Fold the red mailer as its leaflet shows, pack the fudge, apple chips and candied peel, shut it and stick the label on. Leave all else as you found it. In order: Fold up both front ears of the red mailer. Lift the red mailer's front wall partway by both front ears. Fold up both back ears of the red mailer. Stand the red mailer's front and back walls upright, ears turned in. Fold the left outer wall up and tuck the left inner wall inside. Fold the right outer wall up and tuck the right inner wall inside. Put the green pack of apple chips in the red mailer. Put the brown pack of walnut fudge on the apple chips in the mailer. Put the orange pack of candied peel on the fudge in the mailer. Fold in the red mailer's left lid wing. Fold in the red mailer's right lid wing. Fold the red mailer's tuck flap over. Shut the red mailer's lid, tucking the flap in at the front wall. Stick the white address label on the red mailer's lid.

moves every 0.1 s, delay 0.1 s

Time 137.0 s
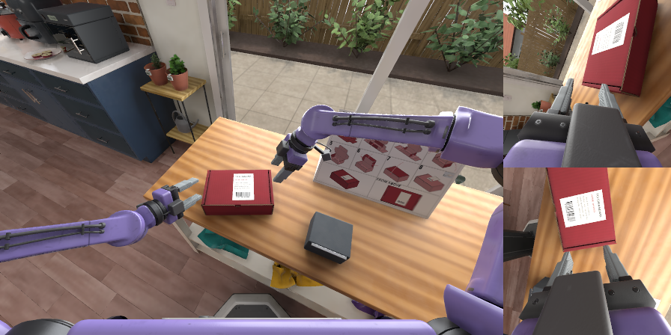C551 R517617343462592502499497600060e596541287 L452624333554536576507588453050e366556252 E500550

hold
hold
hold
hold
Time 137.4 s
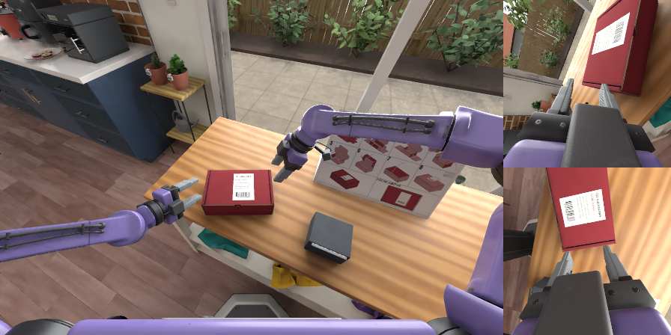C551 R517617343462593502499497600060e596541287 L452624333554536576507588453050e366556252 E500550

hold
hold
hold
hold
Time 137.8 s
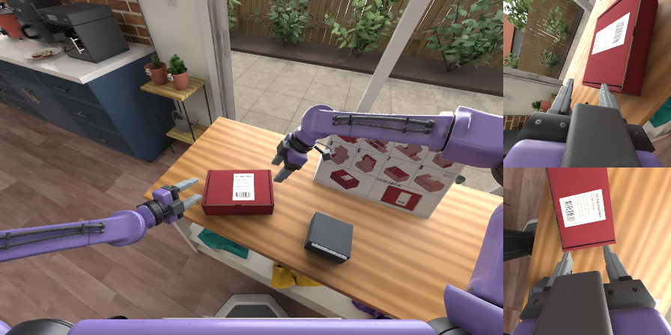C551 R517617343462593502499497600060e596541287 L452624333554536576507588453050e366556252 E500550

hold
hold
hold
hold
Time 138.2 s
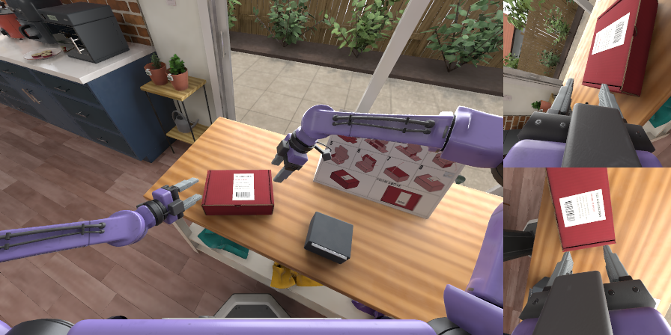C551 R517617343462593502499497600060e596541287 L452624333554536576507588453050e366556252 E500550

done
